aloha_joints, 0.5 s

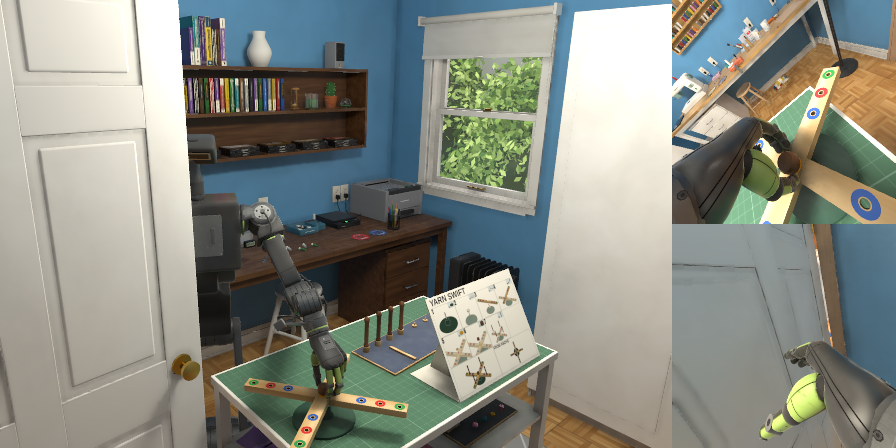R joints 68 78 -9 139 -111 87 -74, 392 -283 535, 70 51 -50, 69 -66 29, 96, tips 15 -12 123, 21 106 124, 4 106 125, -13 107 122, -28 104 102. L joints 43 18 -12 75 7 -82 27, 636 308 100, -1 -1 -100, -93 -37 1, 40, tips 15 -20 124, 24 -74 125, 6 -75 125, -10 -40 66, -21 -40 59. Torso joints 460. Base. Camera 1803 33 886, -93 24 -27, 25 97 1
[0.742, 0.312, -0.212, 1.309, 0.119, -1.425, 0.466, 0.41, 0.015, -0.020, 0.124, 0.024, -0.074, 0.125, 0.006, -0.075, 0.125, -0.010, -0.040, 0.066, -0.021, -0.040, 0.059, 1.182, 1.357, -0.151, 2.422, -1.942, 1.520, -1.293, 1.00, 0.015, -0.012, 0.123, 0.021, 0.106, 0.124, 0.004, 0.106, 0.125, -0.013, 0.107, 0.122, -0.028, 0.104, 0.102, 0.460, 0.000, 0.000, 0.000]

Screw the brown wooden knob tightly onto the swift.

[0.742, 0.312, -0.212, 1.308, 0.120, -1.425, 0.465, 0.32, 0.015, -0.020, 0.124, 0.024, -0.065, 0.125, 0.006, -0.067, 0.125, -0.010, -0.040, 0.066, -0.021, -0.040, 0.059, 1.182, 1.356, -0.152, 2.421, -1.943, 1.521, -1.293, 1.00, 0.015, -0.012, 0.123, 0.021, 0.106, 0.124, 0.004, 0.106, 0.125, -0.013, 0.107, 0.122, -0.028, 0.104, 0.102, 0.460, 0.000, 0.000, 0.000]
